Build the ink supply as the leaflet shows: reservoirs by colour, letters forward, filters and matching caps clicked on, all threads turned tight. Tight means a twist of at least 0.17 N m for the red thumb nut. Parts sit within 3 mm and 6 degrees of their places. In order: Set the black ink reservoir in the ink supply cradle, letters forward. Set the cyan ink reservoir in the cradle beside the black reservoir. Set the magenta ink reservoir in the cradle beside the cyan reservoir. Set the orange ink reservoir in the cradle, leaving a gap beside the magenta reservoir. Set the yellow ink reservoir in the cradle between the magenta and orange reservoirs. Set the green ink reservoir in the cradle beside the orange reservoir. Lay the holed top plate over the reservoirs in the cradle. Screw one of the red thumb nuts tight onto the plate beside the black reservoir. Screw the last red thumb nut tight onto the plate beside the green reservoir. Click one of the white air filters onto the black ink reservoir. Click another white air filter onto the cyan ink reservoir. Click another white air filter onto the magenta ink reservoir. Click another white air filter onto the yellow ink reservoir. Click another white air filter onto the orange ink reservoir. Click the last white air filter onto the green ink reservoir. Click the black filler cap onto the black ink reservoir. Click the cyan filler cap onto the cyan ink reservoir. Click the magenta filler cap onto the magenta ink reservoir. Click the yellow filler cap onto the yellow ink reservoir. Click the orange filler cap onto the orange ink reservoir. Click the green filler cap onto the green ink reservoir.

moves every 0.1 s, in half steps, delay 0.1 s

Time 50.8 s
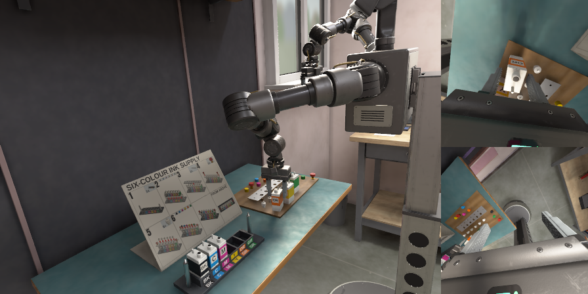C517 R617548626500600500589500545110e676463640 L542637507500600500412500548048e508538465

L500500500500498500479
hold
hold
hold
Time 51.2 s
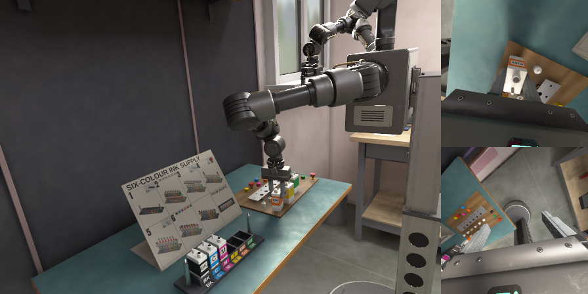C517 R617548626500600500589500545110e676463640 L542637507500600500412500547033e508538465

L500496500500500500493
L499476499500500500504
L491454495
L470436482
L442434465
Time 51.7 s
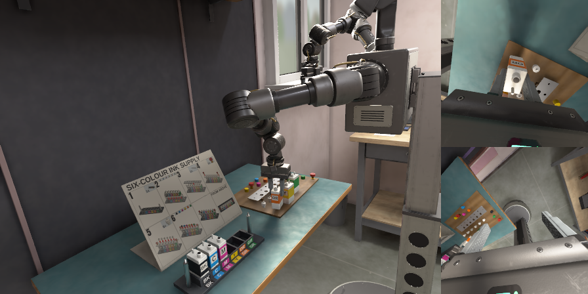C517 R617548626500600500589500545110e676463640 L541633506500600500412500547033e508535464

L414448446
L392466431500494500500
L382484424500472500500e524478390
L377492420500446500500e525488403
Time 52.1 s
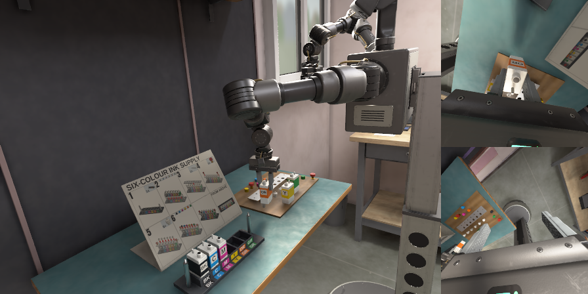C517 R617548626500600500589500545110e677463640 L527623498501600500412501547033e509526446

L384498416499422501500e526494417
L391500408499410501500e529498426
L409502401499406501500
L429502392499406501500
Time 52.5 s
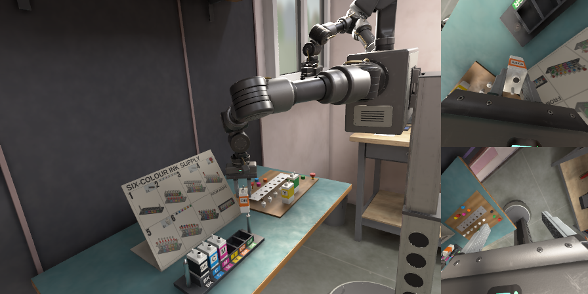C517 R617548626500600500589500545110e677463640 L504622482501600500400501503033e515525429

L458502384499412501500
L482502382500420500500
L498508394500436500500
L503516412500450500500
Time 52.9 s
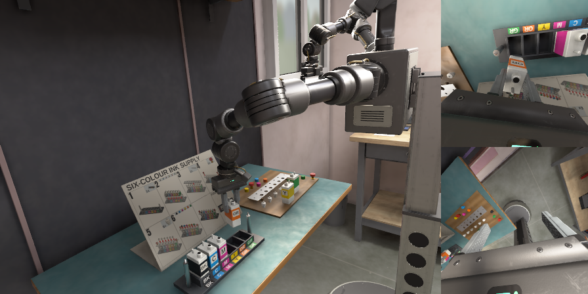C517 R617548626500600500589500545110e677463640 L494622460501600501415501447033e523526414

L504526443499468501500
L502530469499480501500
L501522490
L500510497500496500500
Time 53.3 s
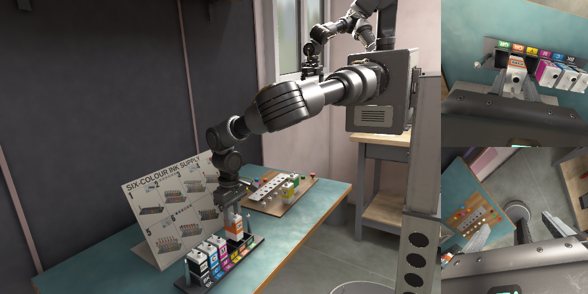C517 R617548626500600500589500545110e677463640 L494626448500600501431501428033e528528406

hold
hold
hold
hold
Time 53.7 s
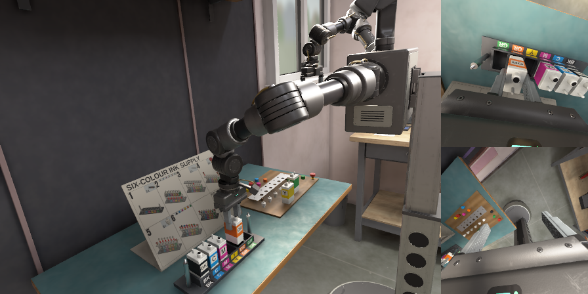C517 R617548626500600500589500545110e677463640 L494628447500600501433500426033e528528406

L499510501
L499520501500502500500
L499528501
L499526501
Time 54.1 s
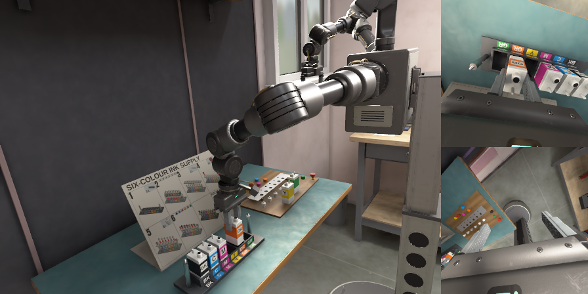C517 R617548626500600500589500545110e677463640 L494630447500600500433500426033e528528407

L500526500
L500522500
L501516501
L501506501
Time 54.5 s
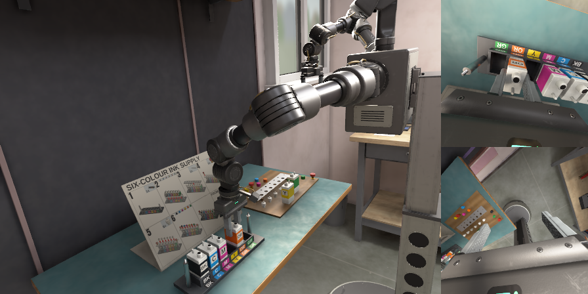C517 R617548626500600500589500545110e677463640 L494635447500600501433500426033e527530409

hold
hold
L500500500500500500513
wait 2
L500496500
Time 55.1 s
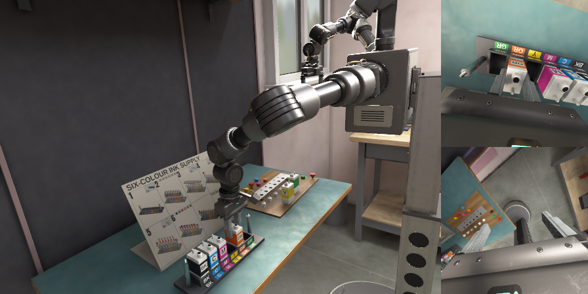C517 R617548626500600500589500545110e677463640 L494636447500600501433500426039e526530409

L501476499
L503454500
L503440503
L506440508499500499504
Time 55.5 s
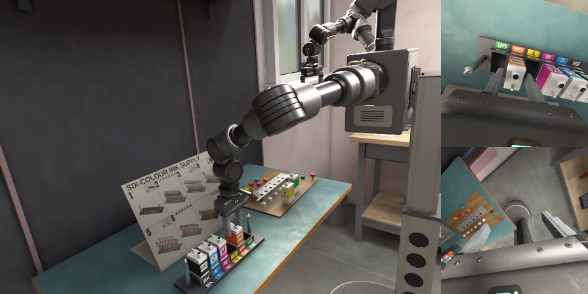C517 R617548626500600500589500545110e677463640 L494632447500600501433500426046e528529408

L513448515
L521456528500500500510
L538470547
Re499500499 L557480570500498500509e482488522
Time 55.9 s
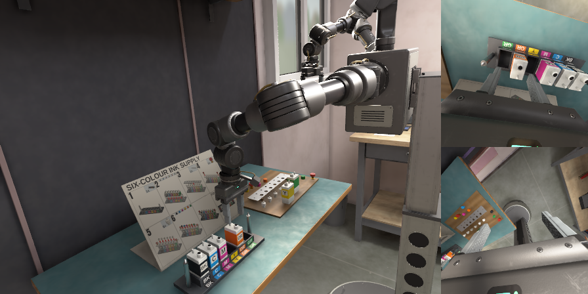C517 R617548626500600500589500545110e677463640 L496621450500600500433500426056e529527406

L578492590
L585496605500498500503
L591500611
L592500612
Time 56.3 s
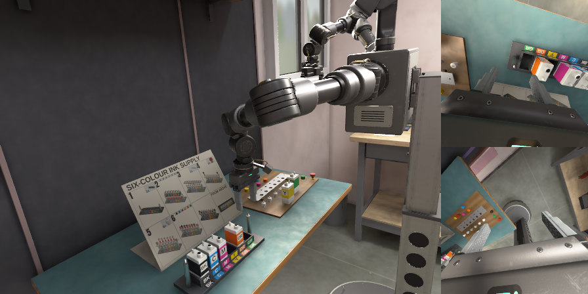C517 R617548626500600500589500545110e677463640 L507619463500600500433500426068e524525412

L594500613e438496618
L597500613500498497500
L594500613
L594500613
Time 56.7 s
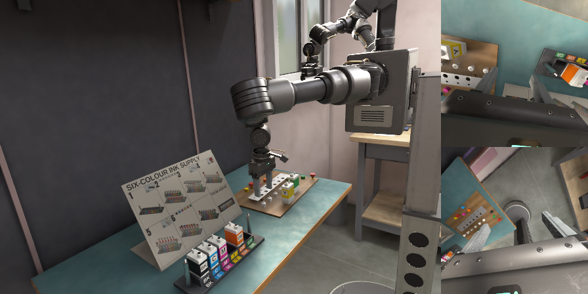C517 R617548626500600500589500545110e676463640 L528619487500600500434500425068e513525434

Re499500499 L595500615500498500500e473492689
Re499500499 L591500608e490484691
L579504594e504490671
L567512577e514510634
